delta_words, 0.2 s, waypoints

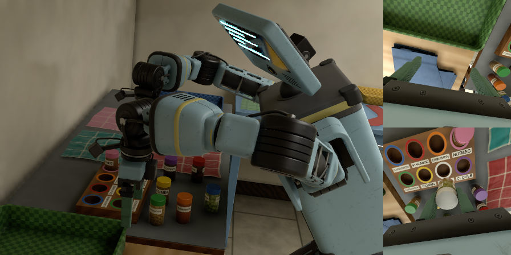R -83 557 1307, 1 100 0, 9 0 100, 41. L -73 538 905, 0 100 0, 9 0 100, 110. Base. Camera 720, 4 35 94, 99 -11 0

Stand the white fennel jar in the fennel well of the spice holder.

R left 24 down 22 near 4 tipaway 0 close 5 L down 1
